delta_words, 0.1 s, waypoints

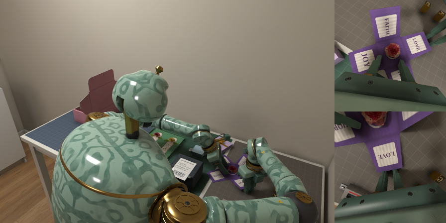R 344 764 712, 0 100 -1, 95 1 33, 15. L 271 762 838, 57 82 -10, -18 0 -98, 48. Base. Camera 779, 0 49 87, 100 -1 0

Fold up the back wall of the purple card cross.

R left 3 up 20 away 9 tipaway 15 tipleft 5 L down 7 near 1 tipleft 1 open 1 B500500500
